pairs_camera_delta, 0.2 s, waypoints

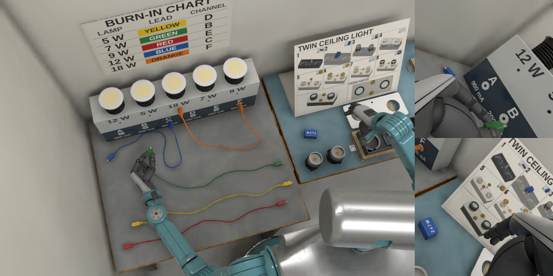R 499 -36 1392, 3 43 90, -27 -87 42, 96, tips 15 -12 123, 21 106 124, 4 106 125. L -206 63 1456, 31 -89 34, 93 20 -32, 3, tips 17 -34 124, 16 -57 125, 6 -45 63. Base. Camera 1445, -1 -36 -93

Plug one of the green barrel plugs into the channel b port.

R: position x=+0 y=+0 z=+0 | L: position x=+0 y=-4 z=-1 rotation rx=-1.0 ry=+3.7 rz=-1.4 grip=-3 thumb thumb_x=+0 thumb_y=-12 thumb_z=-4 index index_x=+2 index_y=+12 index_z=-5 middle middle_x=+0 middle_y=+0 middle_z=+0 | base forward=+0 left=+0 turn_left=+0.0
